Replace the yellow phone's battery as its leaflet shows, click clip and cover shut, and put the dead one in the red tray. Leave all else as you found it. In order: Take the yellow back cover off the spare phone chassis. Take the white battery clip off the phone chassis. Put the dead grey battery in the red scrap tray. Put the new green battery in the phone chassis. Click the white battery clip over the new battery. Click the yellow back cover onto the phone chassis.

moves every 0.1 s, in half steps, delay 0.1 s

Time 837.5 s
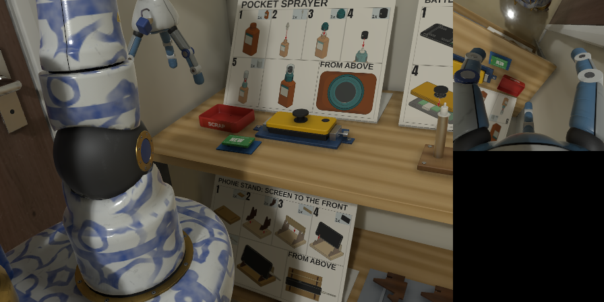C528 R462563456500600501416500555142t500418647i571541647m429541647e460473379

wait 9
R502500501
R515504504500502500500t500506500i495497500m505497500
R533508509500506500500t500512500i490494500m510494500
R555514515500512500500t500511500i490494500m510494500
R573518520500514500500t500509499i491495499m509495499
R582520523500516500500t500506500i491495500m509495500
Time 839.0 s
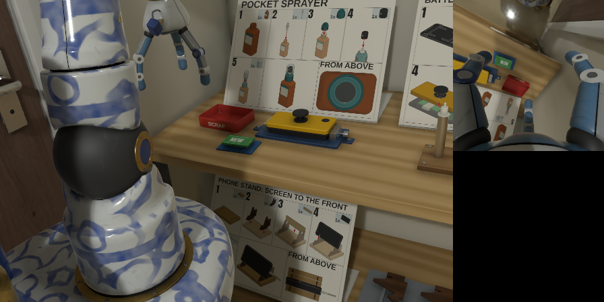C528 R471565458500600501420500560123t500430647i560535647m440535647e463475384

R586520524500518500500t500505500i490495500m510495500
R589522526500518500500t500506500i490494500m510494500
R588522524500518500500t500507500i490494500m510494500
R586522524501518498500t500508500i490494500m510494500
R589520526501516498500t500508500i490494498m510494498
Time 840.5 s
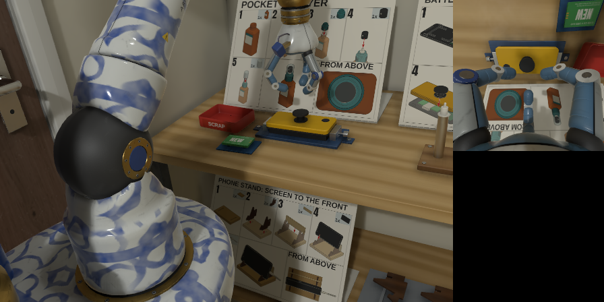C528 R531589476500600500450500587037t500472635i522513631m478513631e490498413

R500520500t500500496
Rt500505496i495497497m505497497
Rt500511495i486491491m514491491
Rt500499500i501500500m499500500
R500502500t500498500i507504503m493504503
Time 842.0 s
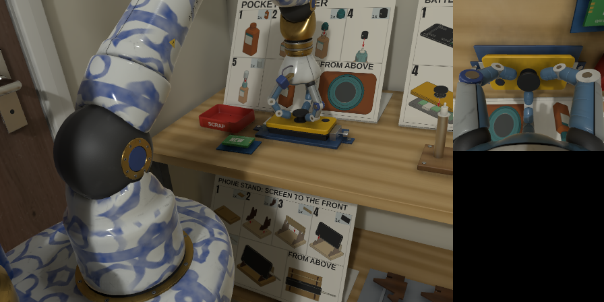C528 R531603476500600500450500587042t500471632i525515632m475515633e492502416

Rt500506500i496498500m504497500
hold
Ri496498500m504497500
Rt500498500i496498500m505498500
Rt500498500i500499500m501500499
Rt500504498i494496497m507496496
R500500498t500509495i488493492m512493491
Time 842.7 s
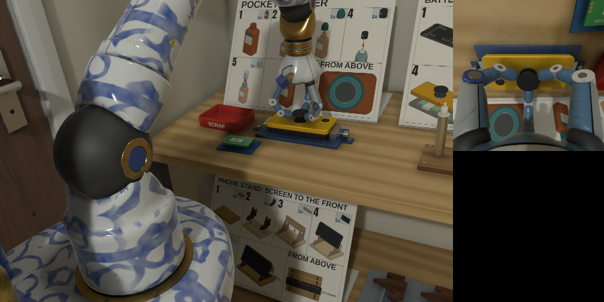C528 R531603476500600500450500587034t500474632i521512632m479512633e492502416

Rt500512494i484491490m516491489
hold
Rt500510495i486492491
Rt500508496i488493493m514492492
Rt500507496i489494493m513493492
Rt500506497i491495495m511494494
Rt500508496i489493493m513493492
R500494500t500509495i487492492m515492491
R500490500t500510495i486492491m515491490
R500486498
R500476498
R500470498t500508495i488493492m513493492
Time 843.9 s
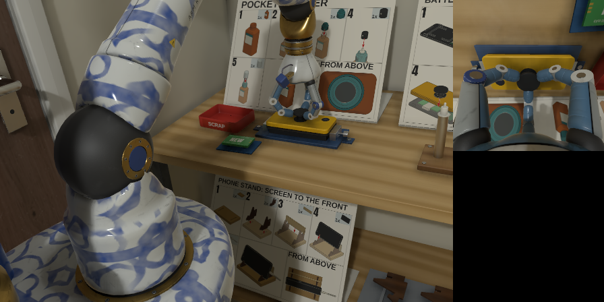C528 R531601475500600500450500587030t500476632i520512632m480511632e492501415

R496466484t500506496i491495494m510495494
R489468455i491495495
R482476426
R479488413498500500500i490494494m511494493
R477500407t500508496i488494493m513493492
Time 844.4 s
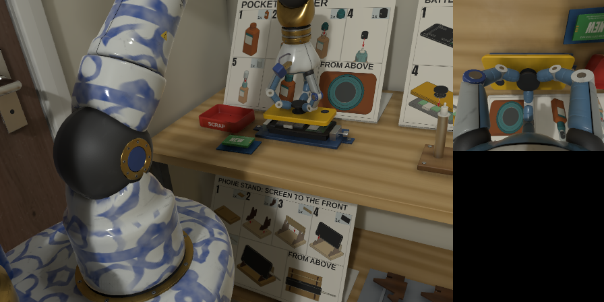C528 R528594464500600501450499587031t500476631i520511631m480511632e487490404

R476510411t500510495i486493492m514492491
R480524427i486493491m515492491
R488540451
R493548473t500508496i488493493m513493492
R497546488t500509495i487493492m514492491e507514519
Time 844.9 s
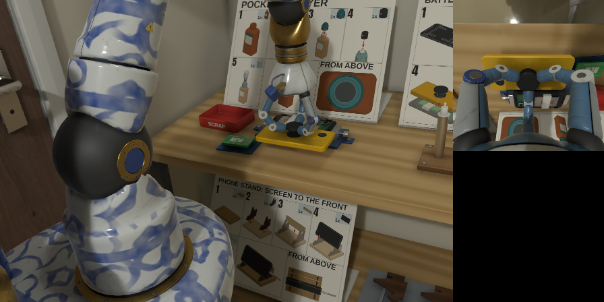C528 R524600446500600500450500587030t500476631i520511631m481511632e486486398

R499540496t500510495i486492492
R500534500t500507497i490495495m510494494
R500524500t500506497
hold
R500502500m510495494
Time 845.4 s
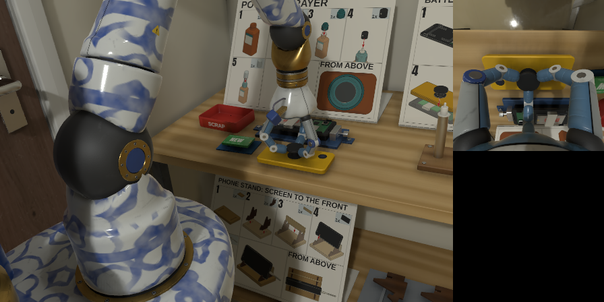C528 R524609445500600500450500587031t500476632i520511632m480511632e488489402

hold
hold
R500498500t500503498i495497497m505497497
R500496500t500499500i499500500m500499500
R500496500i501500500m499500500
R500494500t500499500i501501500m499501500
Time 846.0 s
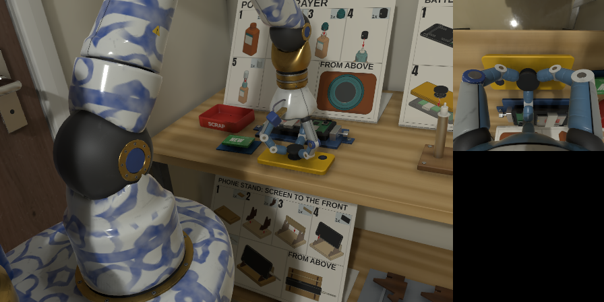C528 R524609445500600500450500587033t500474632i521512632m479511632e488489401

R500482500t500498500i502501500m499501500
R501468504t500497500i502501500m498501500
R503456520i502501500m498501500
R506454542i502501500m498502500
R510470568m498502500
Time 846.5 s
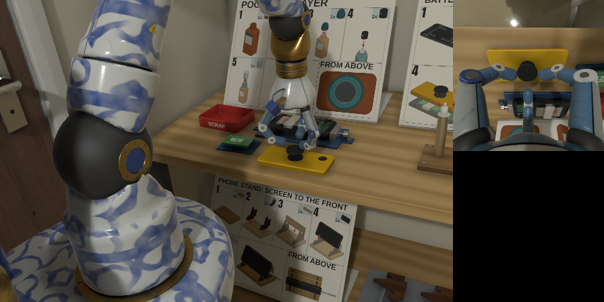C528 R524601448500600500450500587039t500471632i524513632m477513632e486487400

R512490585i501501500
R513502596
R515502595
R513502589
R511502578
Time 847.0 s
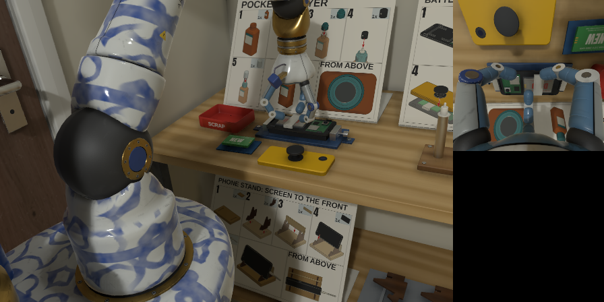C528 R527599471499600499450501587042t500471632i525514632m475515633e489499414

R507506554
R506510532
R503508514
hold
hold
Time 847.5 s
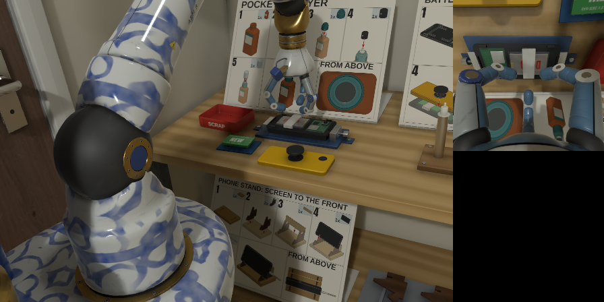C528 R529600482500600499450500587042t500471632i525514632m475515633e491505419

hold
hold
R502512501
R503524503
R500530502
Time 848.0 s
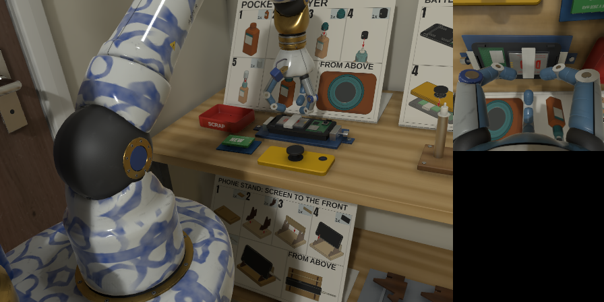C528 R529602482500600500450500587042t500471632i525514632m475515633e491506419

R500526500
R500514500
hold
Rt500500501
Ri501501501
Rt500503501i498499501m502499500
Rt500505501i496498501m504497500
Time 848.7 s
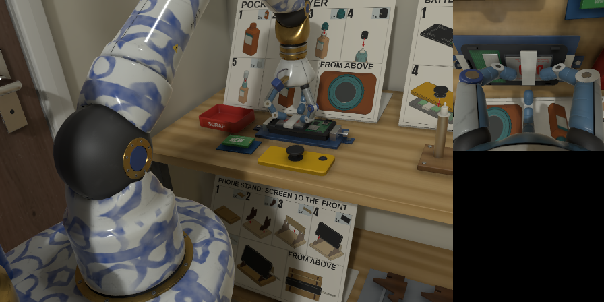C528 R529606482500600500450500587042t500471632i525514632m475515633e492507420

R500502500t500505500
Rt500504500i496498500m504497500
Rt500503500i496498500m504498500
Ri496498500m504498500
Rt500503500i496498500m504498500
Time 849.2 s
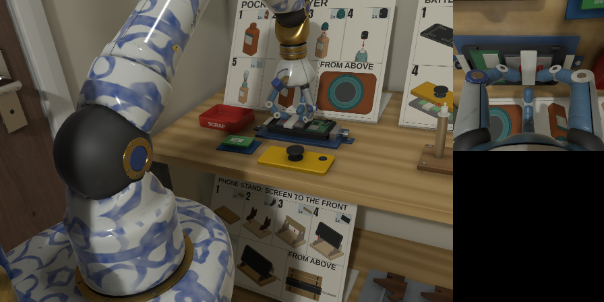C528 R529606482500600500450500587029t500478632i519511632m481511633e492507420

Rt500503500i496498500m504498500
Rt500503500i501500500m504498500
Rt500499500m504498500
Ri501500500m504498500
Rt500499500i500499500m501500499
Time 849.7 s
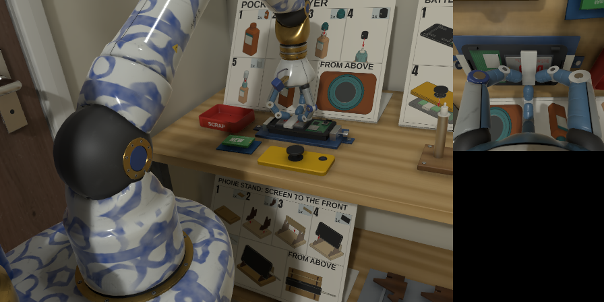C528 R529606482500600500450500587023t500479632i518510632m486508633e492507420

Rt500504499i495497498m504498497
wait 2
Rt500504498i494497497m505497497
Ri494496497
Rt500505498i493496496m506496496
hold
Rt500506497i492495495m508495495
Ri491494494m508495494
R500500500
R500498500t500507495i490493493m510494493
hold
R500496500
hold
R500494498
R498496499
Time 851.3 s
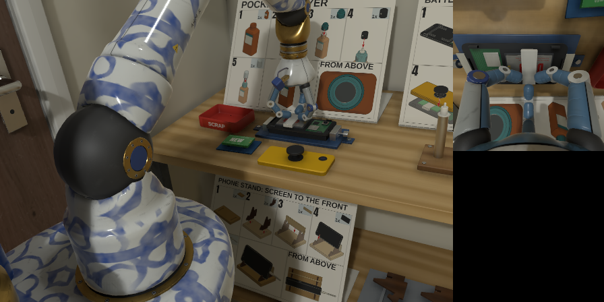C528 R529606482500600500450500587019t500480632i516510631m488507631e492507420

R498492499
R500490498
R500488498
R500490500
R500494500
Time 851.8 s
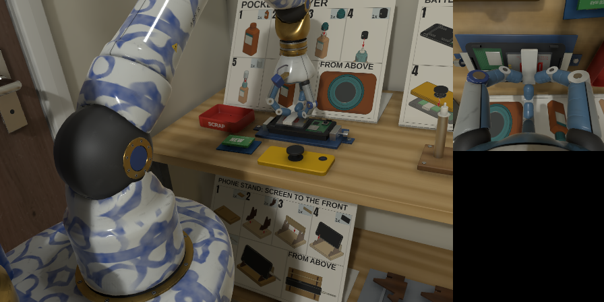C528 R529603482500600500450500587019t500481632i516510631m488507631e492506419

hold
hold
R505484495t500507496i492494495m507496495
R515470484t500506497i494495496m505496496
R537476458i494495497m504497497
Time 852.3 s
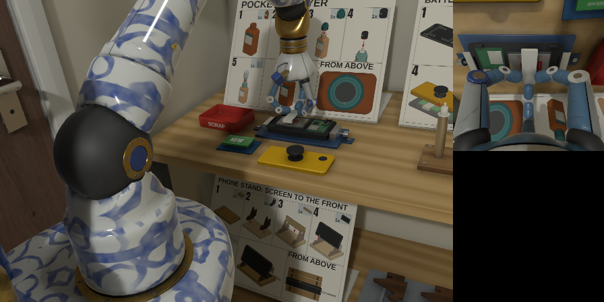C528 R530601481500600500450500587019t500481632i516510631m488507631e492504418

R559490436t500505497i495495497
R572498423t500504498m503497498
R575498418i496496497m503498498
R575500418500498500500e527488467
R573504419
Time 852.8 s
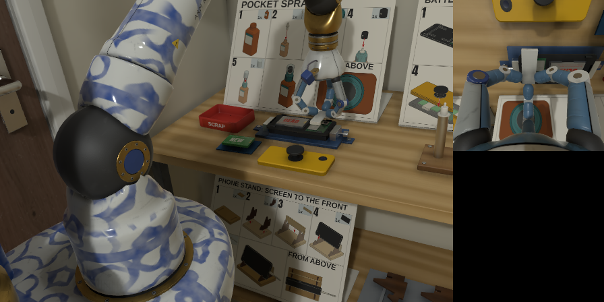C528 R549599461500600500450500586019t500480632i516510632m488507631e499500408

R562520432i497496498
R547538448498500499500m502498499
R526548471
R511550487
R503546495
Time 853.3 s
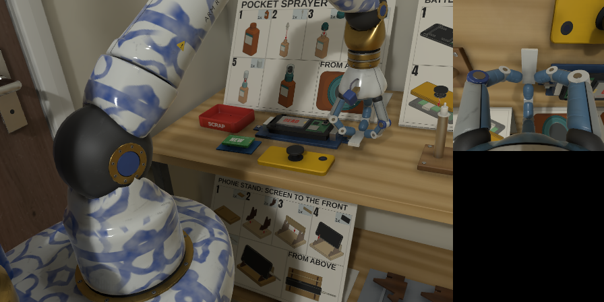C528 R559607449500600499449501586019t500480632i516509632m488507632e506503406

R500536500
R498520500
R498506500
Rt500504499i496498498m503499498
hold
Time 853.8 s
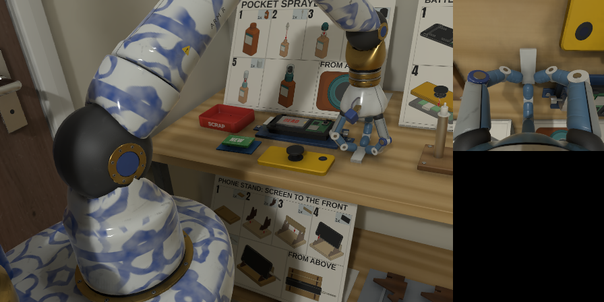C528 R559613449500600499449501586018t500481632i516509631m488506631e507506407

Rt500502499i497498499m502499499
R500502502t500500499i499499500m501499500
R500504502t500499500i501500500m499500500
Rt500498500
Rt500497500i502501500m498501500
Rt500496500i503502500m497502500
R502498500t500494500i506504500m493504500
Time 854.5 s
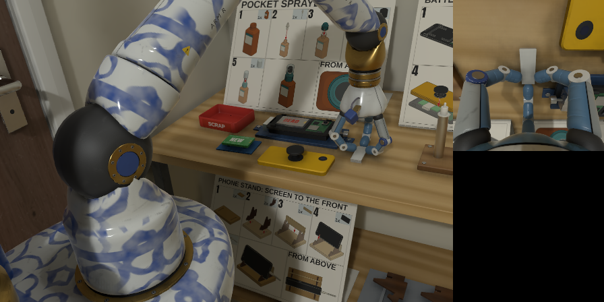C528 R559614449500600499449501586022t500478632i518510631m487507631e508506407

R502484500t500490502i510506502m487508501
R499464502t500490503i510506504m486508503
R492444508500504500500i507504502
R483432516500508500500i503502501m495503502
R460446532500518502500
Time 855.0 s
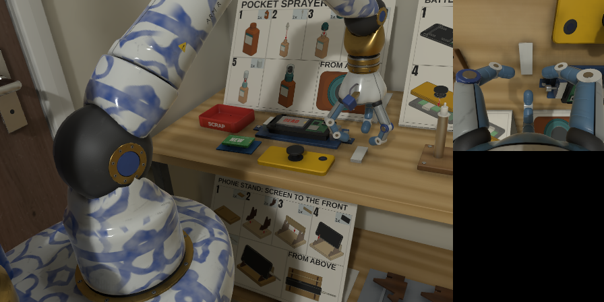C528 R558603451501600500452501588050t500467634i529516634m472516634e504501405

R440468551501526504500m499501500
R427486563501532504500
R423496566500534502500
R423498566500534502500
R423500566503534503500
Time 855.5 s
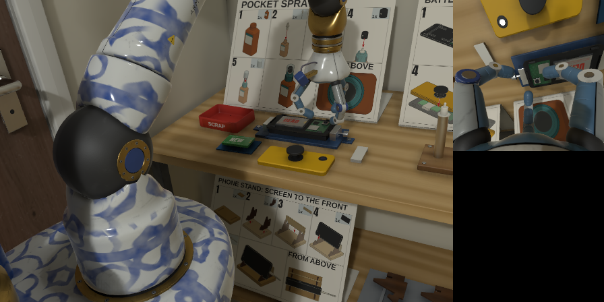C528 R539599467498600501478499598051t500467635i529517634m471517634e494499412

R429500562503532503500
R437502554501528504500
R456508537500520502500
R476512520500510502500
R490508509500504502500
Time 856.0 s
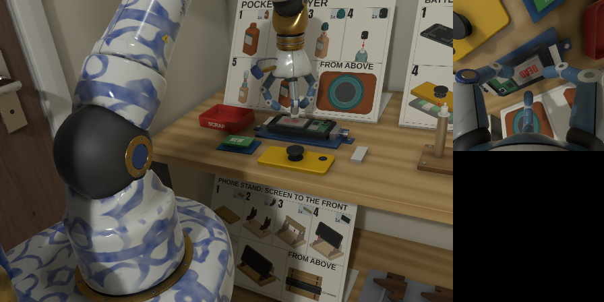C528 R525600479497600502500498600051t500467635i529517634m471517634e487501418

hold
hold
hold
R502512500
R500526500
R500530500
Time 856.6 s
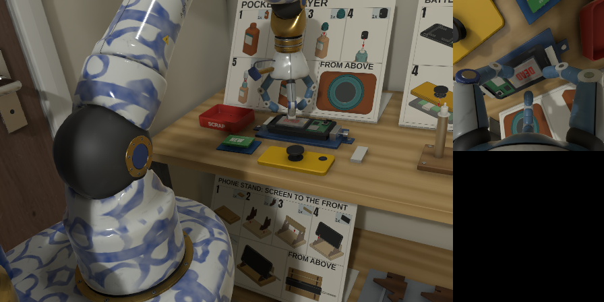C528 R525603479496600502501498600051t500467635i529517634m471517634e488503419

R500524500
R500514500
hold
hold
Rt500505498i496498498m504498498
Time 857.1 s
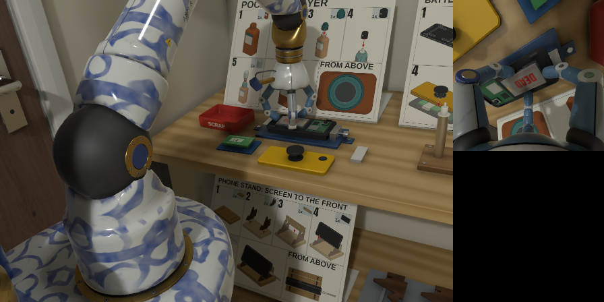C528 R525607479496600502500498600050t500467634i529516634m471517634e488504420

hold
Ri496498499m504498499
Rt500498500i495497500m499500500
hold
Rt500501500i498499499m503498499
Rt500504499i496498497m506496497
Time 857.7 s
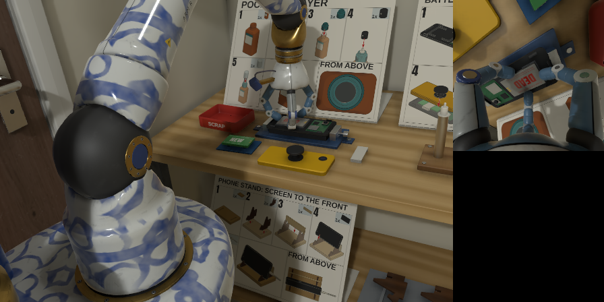C528 R525607480496600502500498600044t500468633i524513632m474516633e488504420

hold
Rt500504497i495497497m507496497
Rt500505497m507495497
Ri494496497m508495497
Rt500506497i493496496m508494496
hold
Rt500507497i491495496m510493495
hold
R501498498
R501496498
R502486500
R502470500
R493458504501510498500
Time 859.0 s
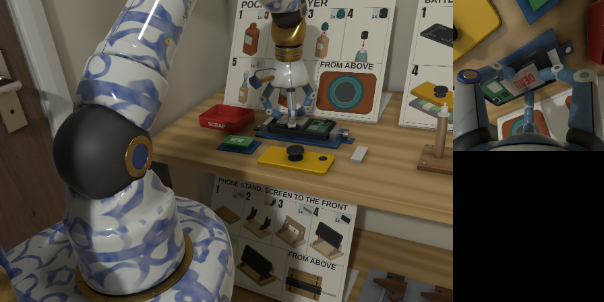C528 R525604479496600502501498600042t500468633i521512632m475516633e488503419

R479450513503528497500
R461458524507548494500t500508496i495497497m508491495
R448478533511566493500
R440494539515578494500e430486509
R436500542517582496500
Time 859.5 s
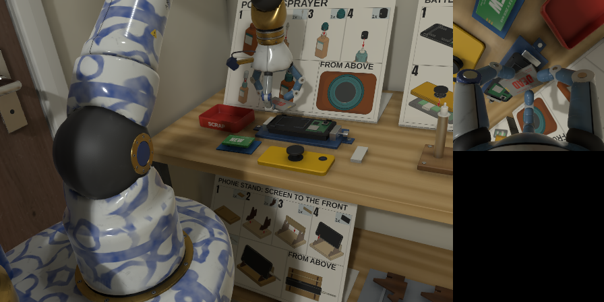C528 R514596487503599511547489588041t500468633i521512631m475516633e475497418

R436500540518580498500
R436498540521580501500
R436498542523580503500
R436500540526580504500m508490494
R439500537524576507500
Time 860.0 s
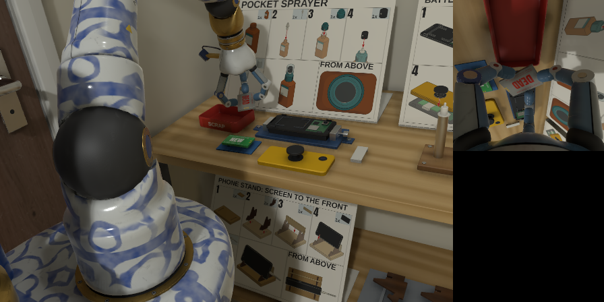C528 R497596498514596524593479530041t500468633i521512631m475516633e456497420

R446500534524566507500
R459506526520550506500
R477516516511530503500i496498498m508490494
R491518506504514501500
R497510503
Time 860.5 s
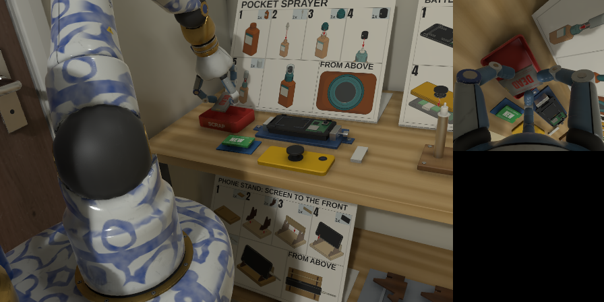C528 R488599504520593530598482489041t500468633i520512631m475515633e445500422

hold
hold
Ri497498499m508489494
R500508498500498500500
R500522498498494499500
R500530498496494499500
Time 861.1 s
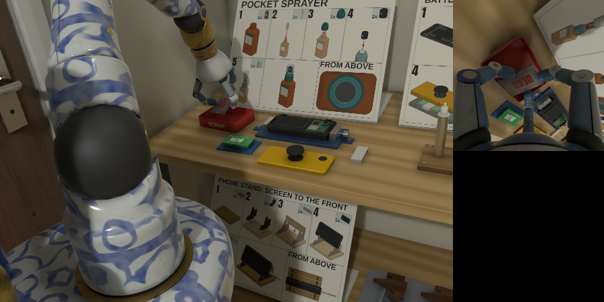C528 R488601504520593530598482491041t500467633i520512632m474515633e445501423

R500532500
R498530500
R498528500
R500520498
Ri498498499
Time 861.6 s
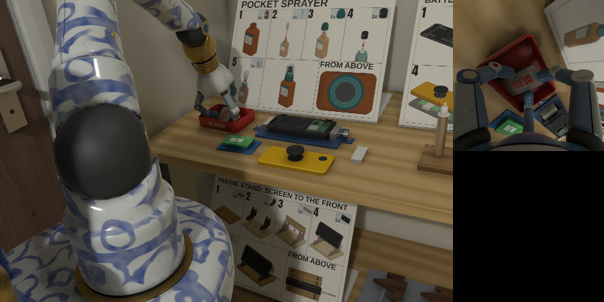C528 R488609504520594529598481492041t500467633i520512632m474515633e446505426

R502502500
hold
R500500500
Rt500504498i499499499m504494497
R500498500t500500499i500501500m501500500
R500496500t500499501i501501500m499501500
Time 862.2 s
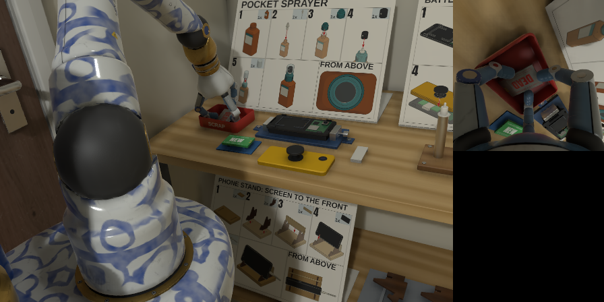C528 R488609504520594529598481492041t500467633i520511632m474515633e446505426

R500494500t500499502i502501500m498501500
R500484500t500497503i503502500m497501501
R500470500t500497504i508505504m496502503
R501458494496490499500t500500501
R504452481489472497500i506503503
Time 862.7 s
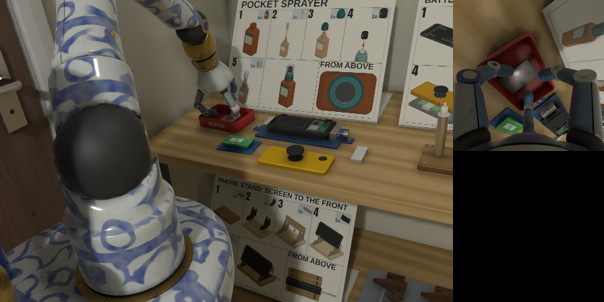C528 R488604504520594529598481493050t500464637i526515634m471517635e446502423

R506460466482452494500t500502498
R507478451475434492500
R507494445473424492500i501501500
R506500441474418494500
R508500440475416498500
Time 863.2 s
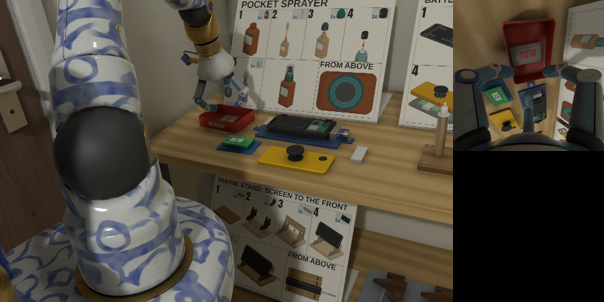C528 R489598493514597520585478548053t500466635i530517636m470518636e455493416

R509500442475418500500e537482481
R509500442478418501500
R507500443478416503500
R507504443481420505500
R506512449485430508500
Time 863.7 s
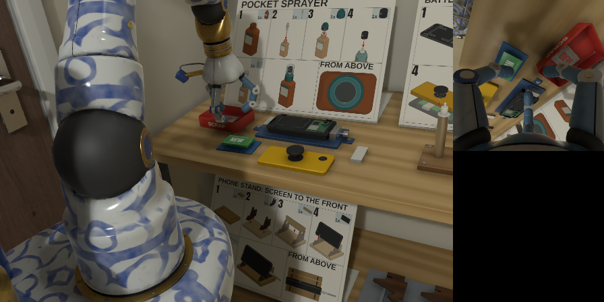C528 R491598477504600507526493596053t500466635i530517636m470518636e465488411

R506522464489448507500
R504532481493472504500
R501528494
R500514498
R500502500500500500500
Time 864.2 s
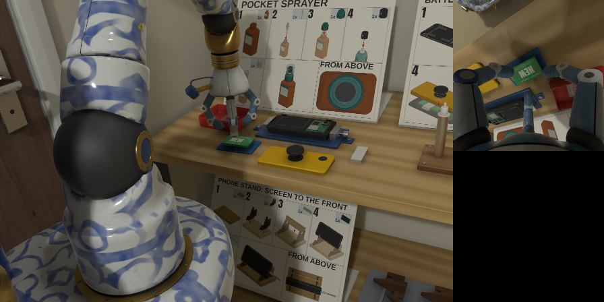C528 R492604470499600500494500600053t500466635i530517636m470518636e469490412

hold
hold
R500516500
R499530502
R499534502
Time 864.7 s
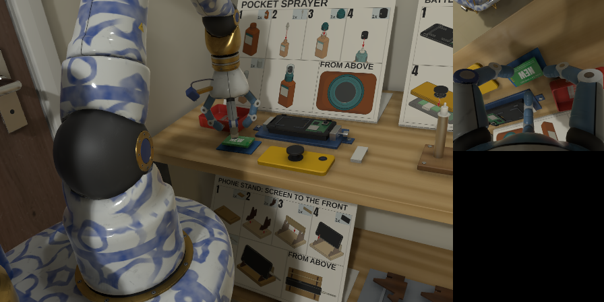C528 R492607470499600500494500600053t500466635i530517636m470518636e470492413

R500526500
R500516498
hold
R500500500
hold
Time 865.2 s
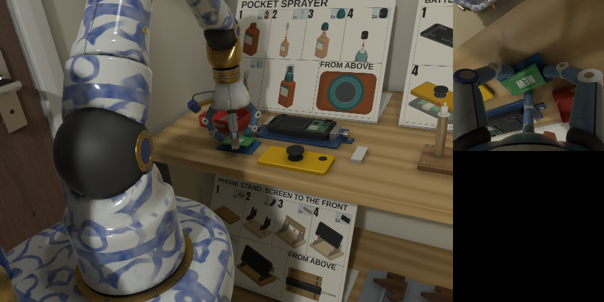C528 R492611470499600500494500600053t500466635i530517636m470518636e470493415

Rt500502498i497498497m503498497
Rt500505498i496497497m504497497
Rt500504498i496497498m504497498
Ri496498499m504498499
Rt500497502i495497500m499500500
Ri495498500
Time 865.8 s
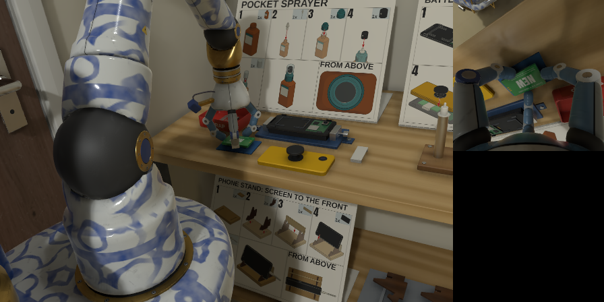C528 R492611470499600500494500600045t500469633i525514633m473516633e470493415

Rt500501500i497499498m502499499
Rt500504498i496498497m505498498
Rt500504497m505497497
Rt500504497i497498499m505497498
Rt500505497i496498498m506496497
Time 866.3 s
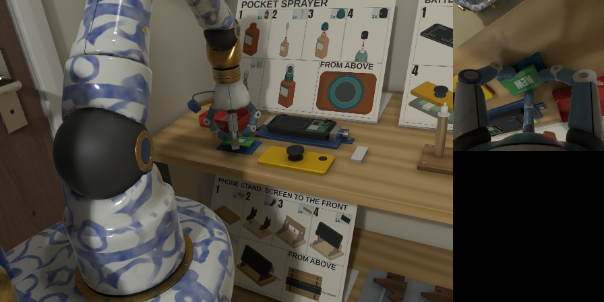C528 R492611470499600500494500600042t500468634i522512631m474516633e470493415

Ri495498498m506495497
Rt500506497i494497497m507494496
Rm508494496
Rt500507497i493496497m508493495
R500496500
R500484500t500508496i492496496m510492494
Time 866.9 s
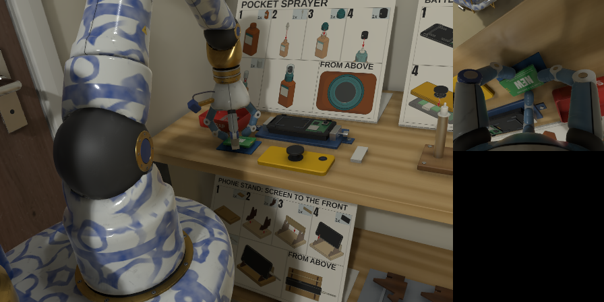C528 R492611470499600500494500600041t500468633i520512631m474516633e470493415

R502468501
R515450504502500500500t500509496i492496496m511491494
R533442510504502501500t500510495i492495495m512490492
R560456518506504501500
R580478524506506501500t500511495i491495495m513489492
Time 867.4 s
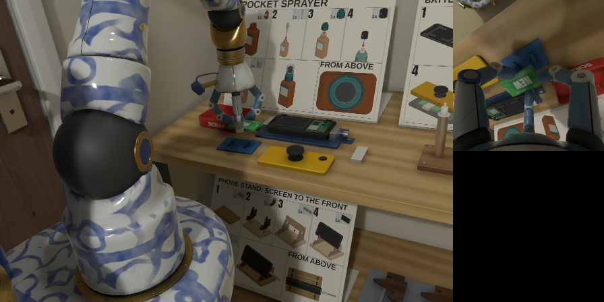C528 R499600472499600503496497600040t500468633i519511631m474516632e472490411

R589494528506508501500
R591500527506506501500
R587506526508506500500
R574512523508506500500
R543520514
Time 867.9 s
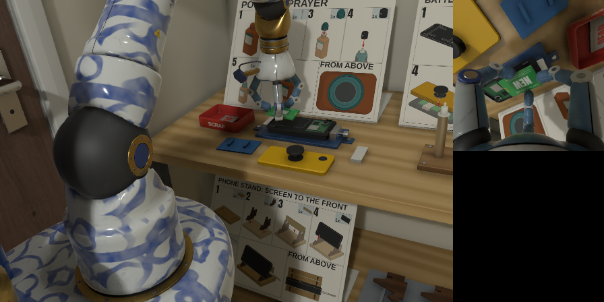C528 R521600480499600509502491600040t500468634i519511631m474516632e484497415

R516526506
R504518501502500500500
Rm513488491
hold
hold
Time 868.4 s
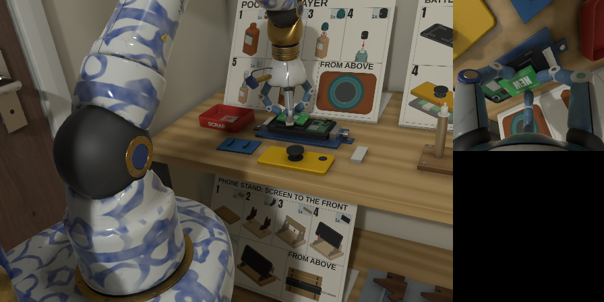C528 R524604480499599510502490599040t500468634i519511631m474516632e486500416

hold
R498504500498500499500
R496506501
R497508503495498497500
R499506502495498497500
R500504502
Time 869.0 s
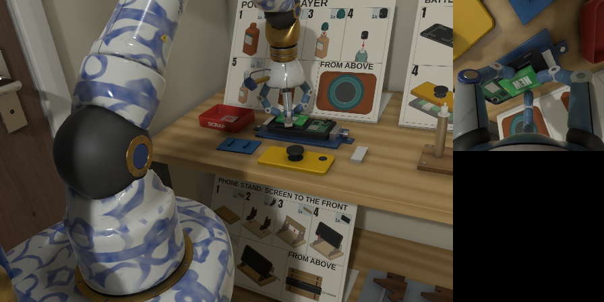C528 R523605481500600507501493600040t500468634i519511631m474516632e485501418

R501502498500500498500
R503500497500500498500
R501500498497500497500i492495496m513487491
R500504500496500493500
R500506500494500491500
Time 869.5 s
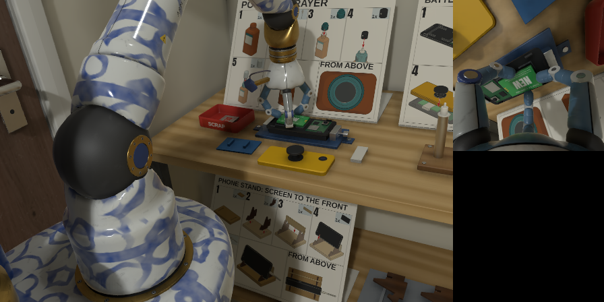C528 R524606481503600506501494600040t500468634i519511631m474516632e484501419

R498502499496500493500
hold
R499500496
R499500496498500500500
R500500498495500503500e496508509
